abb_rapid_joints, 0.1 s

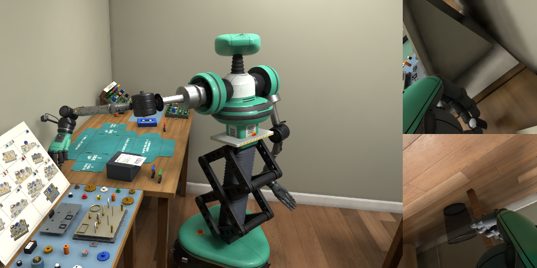R joints -22 8 0 48 0 -79 40, -200 -287 452, -95 32 -1, -20 -63 -75, 96, tips 15 -12 123, 21 106 124, 4 106 125, -13 107 122, -28 104 102. L joints 84 88 -92 51 63 -82 102, 263 822 848, 0 0 -100, 69 -72 -1, 11, tips 15 -32 125, 23 -58 125, 6 -58 125, -10 -41 61, -21 -39 56. Torso joints 210. Base. Camera -964 1167 1546, 67 -62 -41, -66 -75 7
T_ROB_R: MoveAbsJ [-21.6,8.0,-0.4,48.1,-0.1,-79.2,40.5], vmax, fine, tool0;
T_ROB_R: g_MoveTo 96.0;
T_ROB_R: Set_thumb [15.0,-12.1,123.0];
T_ROB_R: Set_index [21.1,105.7,124.2];
T_ROB_R: Set_middle [4.0,106.4,125.3];
T_ROB_R: Set_ring [-12.5,106.8,121.6];
T_ROB_R: Set_little [-28.1,104.4,102.2];
T_ROB_L: MoveAbsJ [84.4,88.4,-92.2,50.8,63.2,-82.1,102.0], vmax, fine, tool0;
T_ROB_L: g_MoveTo 10.9;
T_ROB_L: Set_thumb [15.5,-32.1,124.5];
T_ROB_L: Set_index [23.3,-58.1,125.1];
T_ROB_L: Set_middle [6.1,-57.8,125.1];
T_ROB_L: Set_ring [-9.9,-40.6,61.2];
T_ROB_L: Set_little [-21.3,-39.4,55.8];
Set_torso [210.4];
Set_base [0.0,0.0,0.0];

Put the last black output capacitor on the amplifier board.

T_ROB_R: Set_thumb [14.9,-12.0,123.1];
T_ROB_R: Set_index [21.1,105.6,124.2];
T_ROB_R: Set_middle [3.9,106.3,125.3];
T_ROB_R: Set_ring [-12.6,106.7,121.6];
T_ROB_L: MoveAbsJ [85.2,91.4,-90.8,58.9,61.5,-86.1,105.6], vmax, fine, tool0;
T_ROB_L: g_MoveTo 0.0;
T_ROB_L: Set_thumb [16.1,-40.3,122.5];
T_ROB_L: Set_index [22.5,-53.8,123.5];
T_ROB_L: Set_middle [5.9,-53.6,123.2];
T_ROB_L: Set_ring [-9.9,-40.6,59.1];
T_ROB_L: Set_little [-20.0,-40.3,54.4];
